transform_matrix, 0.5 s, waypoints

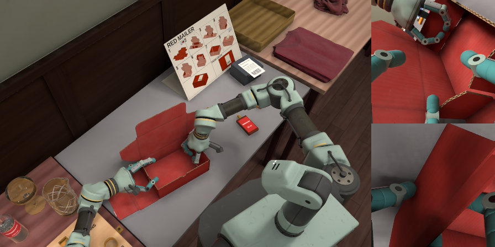R 493 -55 29, 4 17 -99, 0 99 17, 23, tips 0 -30 142, 10 10 134, -11 10 134. L 500 141 108, 8 -96 -25, -85 6 -52, 75, tips 0 46 147, 39 -23 147, -40 -23 147. Base. Camera -65 337 1185, 50 -32 -81, -54 -84 0
right matrix: -0.999 -0.001 0.037 0.493 0.005 0.986 0.166 -0.055 -0.037 0.166 -0.985 0.029; gripper: 0.023; thumb: 0.000 -0.030 0.142; index: 0.010 0.010 0.134; middle: -0.011 0.010 0.134
left matrix: -0.518 -0.851 0.083 0.500 -0.258 0.063 -0.964 0.141 0.815 -0.521 -0.253 0.108; gripper: 0.075; thumb: 0.000 0.046 0.147; index: 0.039 -0.023 0.147; middle: -0.040 -0.023 0.147
base: 0.000 0.000 0.000

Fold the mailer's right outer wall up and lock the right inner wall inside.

right matrix: -0.999 -0.003 0.051 0.494 0.012 0.955 0.297 -0.063 -0.050 0.298 -0.953 0.028; gripper: 0.001; thumb: 0.000 -0.013 0.126; index: 0.006 0.003 0.123; middle: -0.005 0.002 0.123
left matrix: -0.493 -0.867 0.075 0.498 -0.259 0.064 -0.964 0.141 0.831 -0.494 -0.256 0.099; gripper: 0.083; thumb: 0.000 0.047 0.147; index: 0.040 -0.023 0.147; middle: -0.055 -0.014 0.145
